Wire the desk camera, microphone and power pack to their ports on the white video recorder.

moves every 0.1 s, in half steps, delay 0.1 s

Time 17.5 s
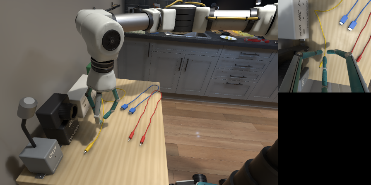C534 R471593341488599505588513454018t500485700i513508700m487508699e542517404

R493540430505460497500
R497534462502478500500
R500522484
hold
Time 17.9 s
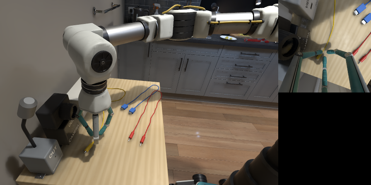C534 R470600330490599506596512474018t500485700i513508700m487508699e538520391

hold
hold
hold
R496504493500496500500
R491510488500494500500
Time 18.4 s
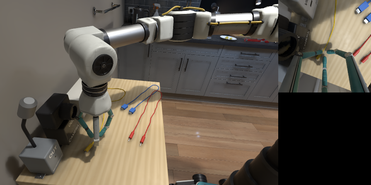C534 R470601329489599506596512475018t500485700i513508700m487508699e538521391

R488516484
R490518486500496500500
R494518491
R497518495t500504500i497498500m502499500
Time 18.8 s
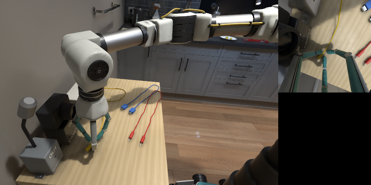C534 R468604327490599505597511478018t500485700i513508700m487508699e537522388

R500514498t500506500i495497500m504498500
R501510498t500506500i495497500m504498500
R503506497t500502500i495497500m504498500
R503506497t500500499i495497499m499500500
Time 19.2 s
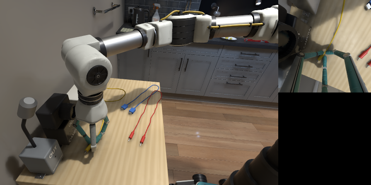C534 R467606327489599505597512478009t500490700i509505700m490507700e537523387

Ri494497499
R501506498i494497499
hold
Ri495497500
